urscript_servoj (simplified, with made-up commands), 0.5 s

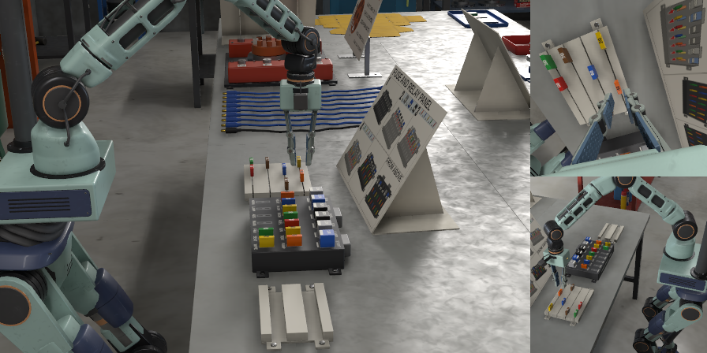R joints -15 47 22 84 -20 54 -42, 525 279 885, -1 -1 -100, 100 -8 -1, 23. Torso joints 351. Base. Camera 387 -1618 1558, 2 93 -36, 100 -4 -3
servoj([-0.2622, 0.8125, 0.3868, 1.4735, -0.3538, 0.9366, -0.7407])
rq_move(213)
set_torso([0.351])
set_base([0.000, 0.000, 0.0000])

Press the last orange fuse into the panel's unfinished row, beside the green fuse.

servoj([-0.2658, 0.8479, 0.4033, 1.4436, -0.3708, 0.9371, -0.8008])
